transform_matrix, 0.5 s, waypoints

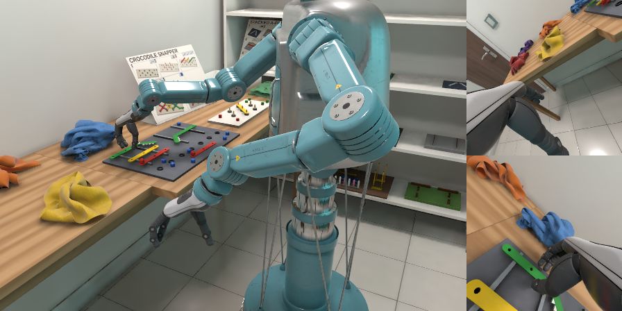R 636 -124 33, 0 0 -100, 91 -41 0, 27, tips 15 26 124, 24 68 125, 6 68 125. L 348 400 28, 0 0 -100, -100 0 0, 96, tips 15 12 123, 21 -106 124, 4 -106 125. Base. Camera 185 1133 569, 6 -91 -41, -100 -7 0
right matrix: 0.412 0.911 0.001 0.636 0.911 -0.412 0.001 -0.124 0.001 0.001 -1.000 0.033; gripper: 0.027; thumb: 0.015 0.026 0.124; index: 0.024 0.068 0.125; middle: 0.006 0.068 0.125
left matrix: 0.000 -1.000 0.000 0.348 -1.000 0.000 0.000 0.400 0.000 0.000 -1.000 0.028; gripper: 0.096; thumb: 0.015 0.012 0.123; index: 0.021 -0.106 0.124; middle: 0.004 -0.106 0.125
base: 0.000 0.000 0.000

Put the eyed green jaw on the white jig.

right matrix: 0.412 0.911 0.002 0.636 0.911 -0.412 0.001 -0.124 0.002 0.001 -1.000 0.026; gripper: 0.021; thumb: 0.015 0.031 0.124; index: 0.024 0.063 0.125; middle: 0.006 0.064 0.125
